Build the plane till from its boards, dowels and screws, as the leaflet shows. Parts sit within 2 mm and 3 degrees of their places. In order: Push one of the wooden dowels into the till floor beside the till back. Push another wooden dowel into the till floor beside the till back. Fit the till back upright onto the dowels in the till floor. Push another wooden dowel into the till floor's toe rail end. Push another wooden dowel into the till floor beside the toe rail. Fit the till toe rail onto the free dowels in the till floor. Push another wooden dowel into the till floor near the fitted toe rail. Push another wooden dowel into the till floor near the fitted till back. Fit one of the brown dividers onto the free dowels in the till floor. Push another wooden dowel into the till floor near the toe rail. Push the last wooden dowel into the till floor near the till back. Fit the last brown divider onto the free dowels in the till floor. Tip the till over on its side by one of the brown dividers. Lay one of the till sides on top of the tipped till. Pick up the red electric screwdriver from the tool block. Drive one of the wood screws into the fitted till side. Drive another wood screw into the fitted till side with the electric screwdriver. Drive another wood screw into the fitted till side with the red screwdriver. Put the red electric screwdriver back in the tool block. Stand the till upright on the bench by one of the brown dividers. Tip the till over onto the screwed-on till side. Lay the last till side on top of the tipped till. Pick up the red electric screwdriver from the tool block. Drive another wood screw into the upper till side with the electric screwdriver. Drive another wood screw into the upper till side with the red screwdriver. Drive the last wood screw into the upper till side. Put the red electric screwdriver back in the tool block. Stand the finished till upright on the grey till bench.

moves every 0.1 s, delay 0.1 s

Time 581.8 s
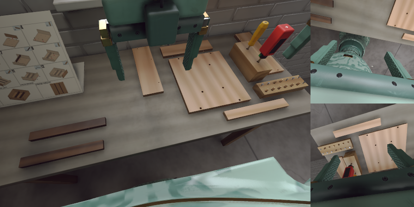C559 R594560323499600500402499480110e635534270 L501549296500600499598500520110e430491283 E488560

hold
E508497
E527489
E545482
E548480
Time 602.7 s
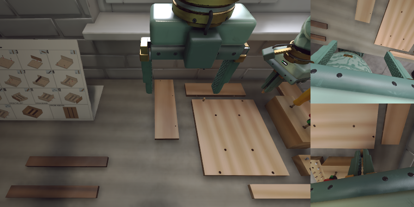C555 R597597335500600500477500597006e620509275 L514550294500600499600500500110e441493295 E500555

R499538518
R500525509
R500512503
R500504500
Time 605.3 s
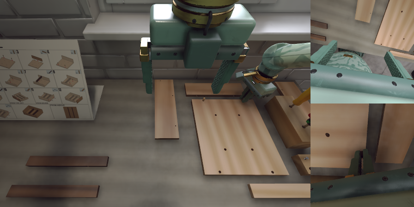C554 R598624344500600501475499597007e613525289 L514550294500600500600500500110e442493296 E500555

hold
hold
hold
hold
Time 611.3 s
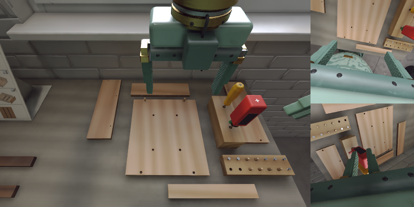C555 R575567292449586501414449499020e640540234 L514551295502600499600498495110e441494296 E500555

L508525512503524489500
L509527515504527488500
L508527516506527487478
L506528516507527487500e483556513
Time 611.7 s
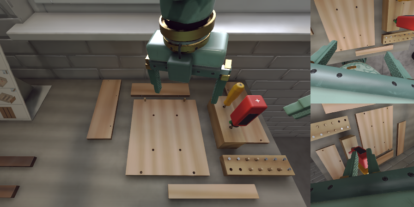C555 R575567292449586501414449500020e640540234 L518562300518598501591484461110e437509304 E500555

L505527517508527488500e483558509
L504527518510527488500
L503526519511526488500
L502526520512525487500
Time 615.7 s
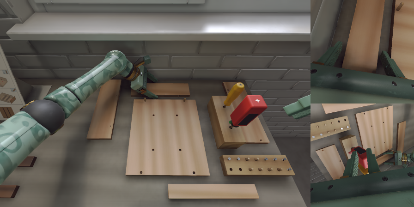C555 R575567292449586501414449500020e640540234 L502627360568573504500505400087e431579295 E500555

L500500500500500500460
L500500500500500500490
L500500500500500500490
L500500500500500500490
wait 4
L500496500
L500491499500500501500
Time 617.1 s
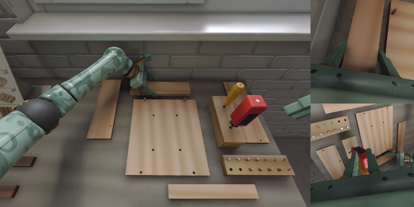C555 R575567292449586501414449500020e640540234 L502621357567574504500506400072e424578294 E500555

L483478484504504499500
L478475488505505499500
L473472489506506499500
L470469488508507499500
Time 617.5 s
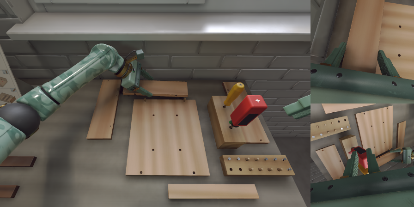C555 R575567292449586501414449500020e640540234 L496613352567574506496511401072e415577291 E500555

L466464486510508499500
L464461484511509499500
L461457481514511499500
L460454479517513499500
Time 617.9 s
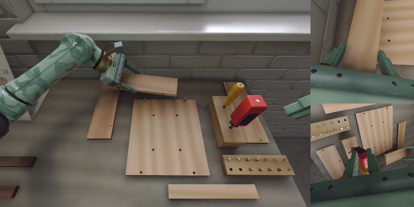C555 R575567292449586501414449500020e640540234 L482599346568572509486525404072e400573286 E500555

L463454477520515499500
L470457475522516500500
L481464476524517500500
L494473477524517500500
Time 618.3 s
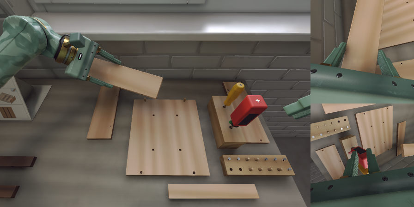C555 R575567292449586501414449500020e640540234 L467581337571569515467550420072e385566275 E500555

L510487478523516501500
L525499479520513501500
L540513480513509500500
L549523481506505500500
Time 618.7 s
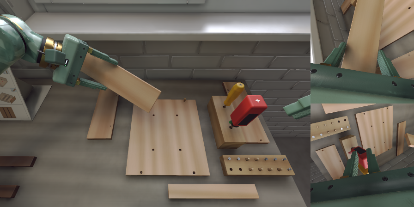C555 R575567292449586501414449500020e640540234 L470575328573565521451571449072e382568270 E500555

L555530483
L557533486501500499500
L556533489
L552532490e544533505
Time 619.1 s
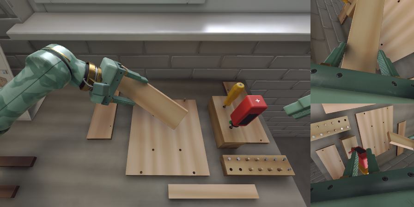C555 R575567292450586501414450500020e640540234 L495589321574564522449574456072e398583276 E500555

L541526493
L528518496
L513509498
hold
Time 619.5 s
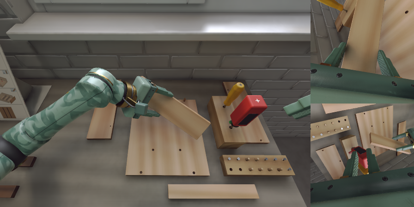C555 R575567292449586501414449500020e640540234 L509598319574564522450574456072e409590276 E500555

hold
hold
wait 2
L499500500
hold
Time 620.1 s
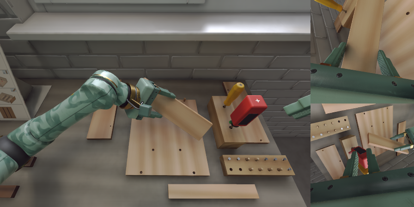C555 R575567292449586501414449500020e640540234 L510599318574564522450574455072e410591276 E500555

hold
hold
R500498499 L500497499
R500492499e500494499 L500492499e495485504
R500485499e500485498 L500485499e491471505
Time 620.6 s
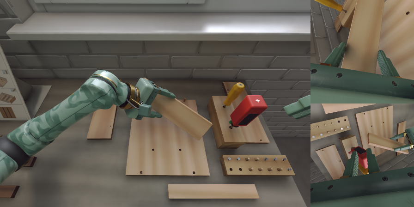C555 R575567292449586501414449500020e640540234 L510599318574564522450574455072e409591276 E500555

R500478498501500500500e500476497 L499477499e491463504
R500474498e500471497 L499473499e493461504
R500473499e500469497 L499472500e494462503
R500475500e500468497 L500474500e496465502
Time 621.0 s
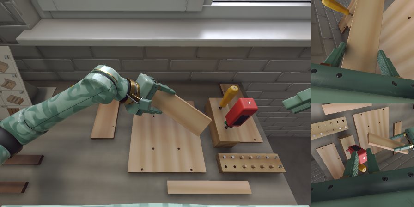C555 R575565296449586501414449499020e640540237 L510598322574564522450574455072e406586282 E500555

R500477499e500470497 L500477499e497469500
R500478499e500471497 L500478499e497471499
R500481500e500472497 L499480500e498473497
R500480500e499469497 L499480500e498472498
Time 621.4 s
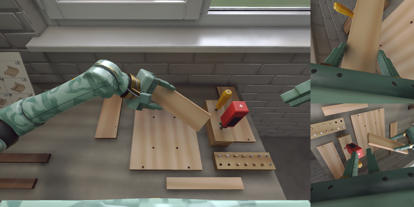C555 R575565299449586501414449499020e640536239 L511597326574564522450574455072e405581286 E500555

R500479500e499468497 L500480499e498473498
R500479500e499467496 L500479500e499473498
R500479499e499464496 L500478500e499471498
R500479500e498460496 L499478500e498470498
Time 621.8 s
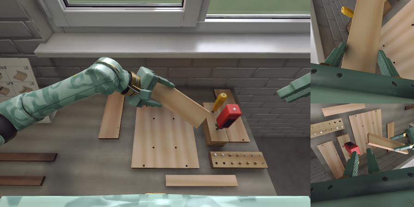C555 R575565303449586501414449499020e639532241 L510598329574564522450574455072e404579289 E500555

R500482500499501500500e497458496 L499482499e498472498
R500489500e497464497 L499489499e499479498
Re498477498 L500495500e499489499
hold
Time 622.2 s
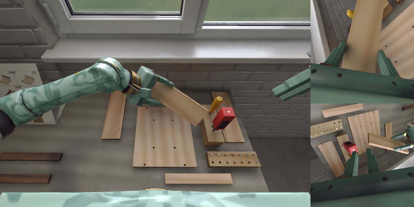C555 R575568305449586500414449500020e639523242 L510600332574564522450574455072e404575291 E500555

hold
hold
hold
hold
R502499501501500501500
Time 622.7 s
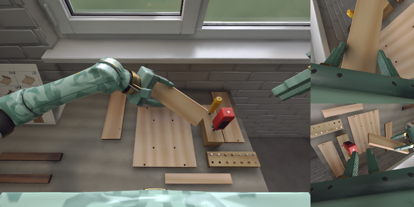C555 R575568305449586501414449500020e638521242 L510600332574564522450574455072e404575290 E500555

R505500504501501502500
R510502507501501504500e503515497
R513505510502501507500e504526496
R514509513503501510500e503535499
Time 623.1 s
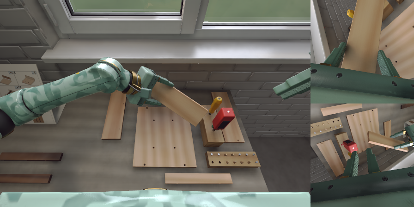C555 R577568307447585502415447500020e639525241 L510600332574564522450574455072e404575290 E500555

R513513515503499511500e501542502 Le500498500
R508519517503497512500e498549508
R498523521503494513500e493554518
R488527524503490513500e486554529
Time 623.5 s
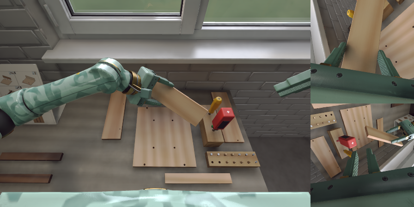C555 R582574314434575504425434496020e639542243 L510600332574564522450574455072e404574291 E500555

R475527526504486512500e479550540
R462526526504482510500e472543548
R450523526505478508500e466534556
R443518525506476505500e461522559
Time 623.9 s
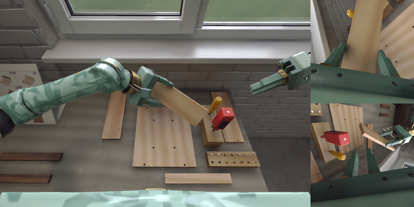C555 R569587325421560489443421476020e627567265 L510600332574564522450574455072e404574291 E500555

R441512522507474502500e457510559
R441506518508474499500e455500557
R445502514509475496500e455492551
R452500511509477494500e458486543
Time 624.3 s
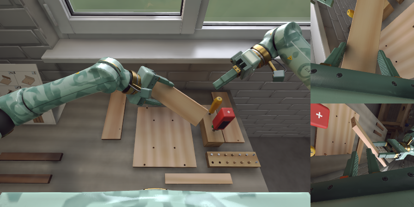C555 R547591333427560468457423453020e613569283 L510600332574564522450574455072e404574290 E500555

R461497508508480494500e463483534
R470497506507484494500e469483526
R479497504506488495500e477486518
R488497502504493497500
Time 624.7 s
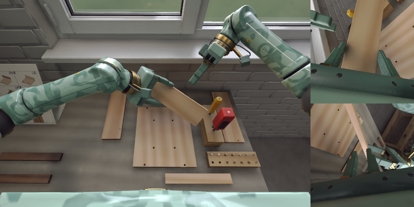C555 R529591337446571455470433432020e594561300 L510600332574564522450574455072e404574290 E500555

R495498501502497498500
hold
hold
R500500499500500500520
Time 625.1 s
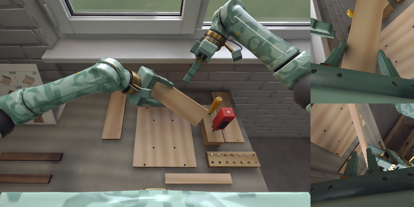C555 R527590338450573454471436429020e593560301 L510600332574564522450574455072e404574290 E500555

hold
hold
R499500498499500501500
R498501497498500502500
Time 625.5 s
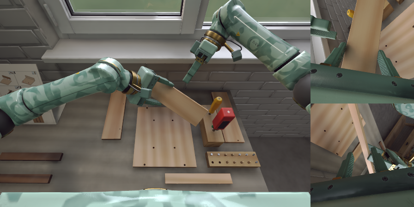C555 R527590338450573454471436429040e593560301 L510600332574564522450574455072e404574290 E500555

R495504495496499503500
R492508492496499503500
R488513489497499502500
R486516487
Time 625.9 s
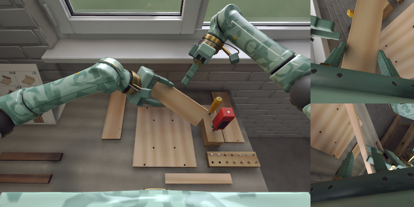C555 R525592336448569450474432432040e591562301 L510600332574564522450574455072e404574290 E500555

R486517486
R487517486
R488515488
R490512490
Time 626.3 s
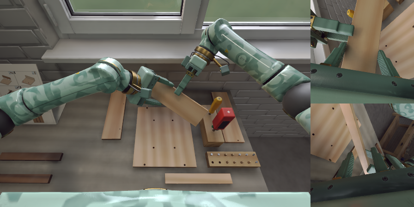C555 R519600330447568449475431432040e590568299 L510600332574564522450574455072e404574290 E500555

R493508493
R495505495
R498503497
hold
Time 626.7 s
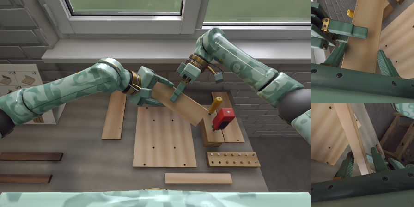C555 R516604327447568449475431432040e589572298 L510600332574564522450574455072e404574291 E500555

hold
R500499500500500500460
hold
hold
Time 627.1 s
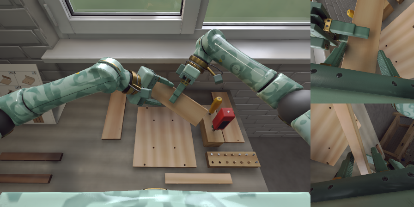C555 R515604327447568449475431432032e589572298 L510600332574564522450574455072e404574290 E500555

hold
R500499499
hold
L500499499502501499500
hold
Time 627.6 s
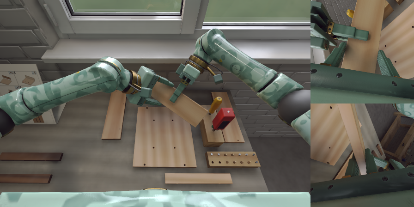C555 R515604327448569450475431432015e590572297 L510600332574564521450573454072e404574291 E500555

hold
L500499499501500499522
hold
hold
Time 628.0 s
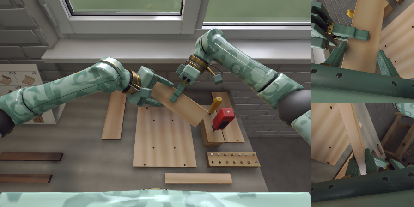C555 R515604327448569450475432432015e590572297 L510600332574564521450574455077e404574291 E500555

L500500500
hold
L498498499
L495495498
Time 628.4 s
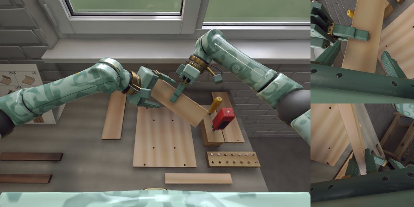C555 R515604327447568449475431432015e589572298 L510600332574563522450574455094e404575290 E500555

L488490497499500501500
L480484495
R500503502502499499500 L477485499495497503500
R499509506505498498500 L478492505490493507500
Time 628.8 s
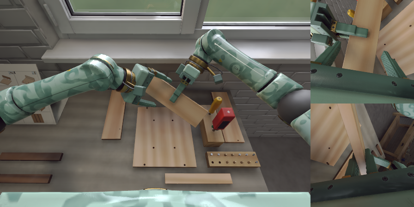C555 R515604327447568449475431432015e589572297 L505596331574564522450573455094e399571289 E500555

R499521513511495495500 L481502512485488511500
R499534522518492491500 L484510518483485513500
R499542528522489489500 L486516520482483514500
R498545531524487487500 L486518520482482515460
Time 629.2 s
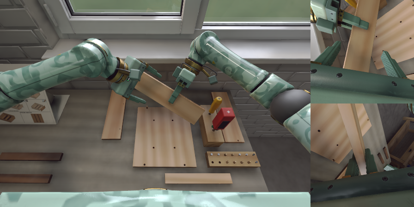C555 R515613332456579457476443421015e584573299 L497596335561577518449556434094e399563293 E500555

R499546531523486486500 L486519520484481516460
R499546532523486485500 L486520520485480517460
R499543531521486485500 L486522520487480517460
R499540528519487485500 L486523520489479517460
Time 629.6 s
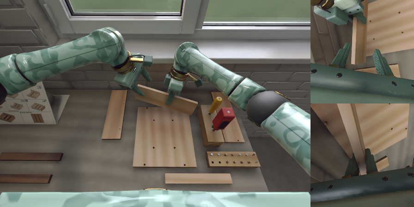C555 R514633345480596479486476404015e571577300 L491605343538592511462526411052e408557301 E500555

R499533521515490488500 L485525520490479517479
R500522513509493493500 L485526519492479517500
R500511507505497497500 L488523516494482515500
R500504503502499499500 L492517512496487511500
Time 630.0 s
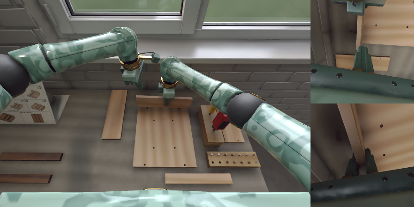C555 R514647354499600497499497400015e559578300 L485615352512599503487504401000e421554307 E500555

R500500500 L495509506498492506500
L497503502500497503500
hold
hold
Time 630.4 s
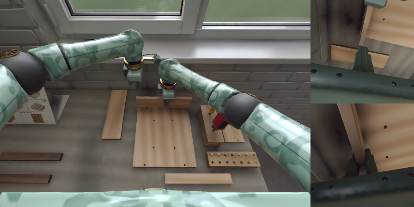C555 R514648355500600498500498400015e558578300 L483620355501600499500499400000e429554308 E500555

L501500499
hold
hold
L501500498
hold
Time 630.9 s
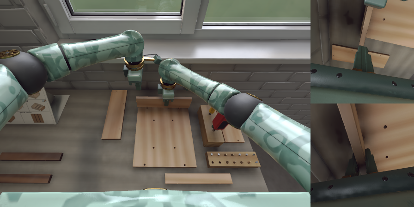C555 R514648355500600498500498400015e558578300 L483620355501600500500500400000e429554308 E500555

hold
hold
R499499500501500500500
R499500501501500499500
R500503501501500499500
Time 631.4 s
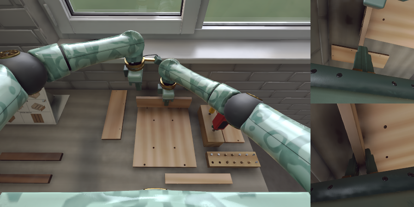C555 R514648355500600499500499400015e557578300 L483621355501600500500500400000e428554308 E500555

R500504501
R499506500
R500506500
R500507499
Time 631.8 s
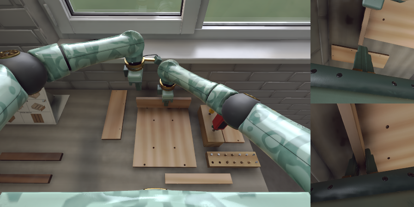C555 R514650356501600500500500400015e556578299 L483621355501600500500500400000e428554308 E500555

R500510499
R500511499
R500511499
hold
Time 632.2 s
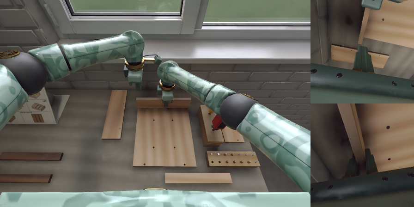C554 R514651357501600500500500400015e555578300 L483621355501600500500500400000e428554309 E500555

hold
R500507499
R500504499500500500511 L501501502
R500499499 L503508502
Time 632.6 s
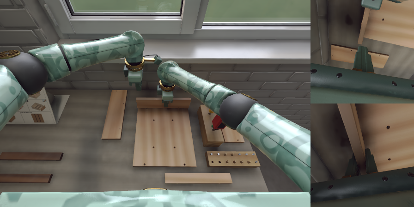C555 R514651356501600500500500400015e555578300 L483621355501600500500500400000e428554309 E500555

R499493499 L507516501
R500482499 L512526501500499500500
R501475499 L515532501
R506473500 L514530501
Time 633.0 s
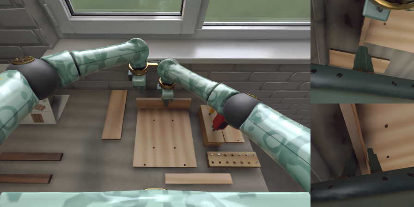C555 R514647356501600500500500400026e557578300 L487629356501600499501499400000e433558308 E500555

R512474500 L510522501500500500500
R525481500 L505512500
R537489499500500501474 L501503500500500500500
R538496499
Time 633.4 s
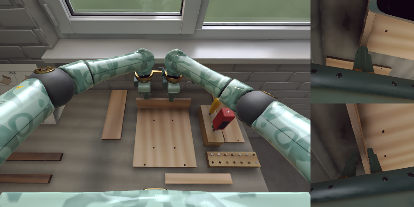C555 R521637356501600500500500400026e566576301 L491637356501600499501499400000e441563307 E500555

R529500499 L501500500
R516504500 L500504499
R505508500 L499508499
R500510499 L499510500
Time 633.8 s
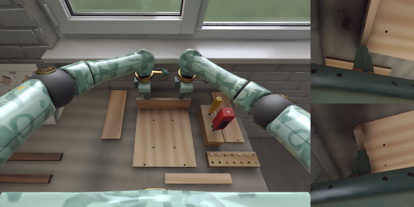C555 R531638356500600500500500400000e576577298 L491638356501600498501498400000e441564306 E500555

R499510499 L500509500
R500509500 L500509499
R500510501 L500513499
R501513501 L501515500
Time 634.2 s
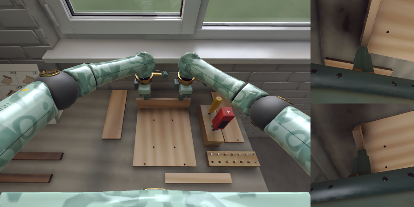C554 R531641357500600501500501400000e575579299 L490641357501600499501499400000e443565307 E500555

R501515500 L501517499
R501516500 L501518499
R500516501 L501518499
hold
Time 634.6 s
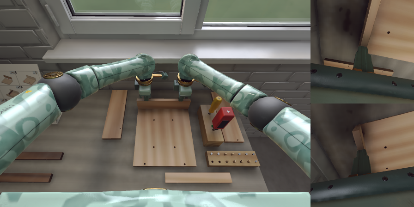C554 R531643357500600501500501400000e574579299 L491642357501600499501499400000e444566307 E500555

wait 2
R501514500 L501517499
R501516500 L501519499
R501517500 L501520499
R501518500 L501521499
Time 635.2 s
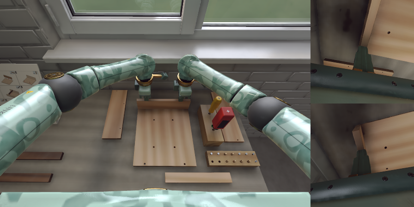C554 R531643358500600501500501400000e574579300 L491643358501600499501499400000e445567307 E500555

R500519501
R500519500
hold
hold
